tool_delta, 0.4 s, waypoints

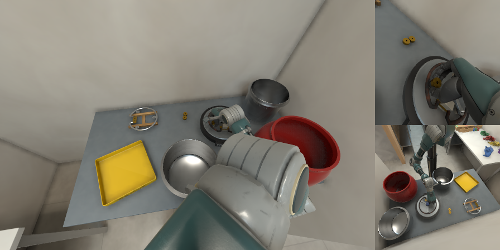R 149 637 442, 1 100 0, -18 1 98, 20, tips 16 32 124, 24 67 125, 6 67 125, -10 40 64, -21 39 57. Base. Head -48 56. Camera 733, 0 83 56, 100 0 0

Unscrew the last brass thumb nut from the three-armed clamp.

R499500500499501402484t500516494i499490497m500491497r500500495l501500497 B500500500 E500500
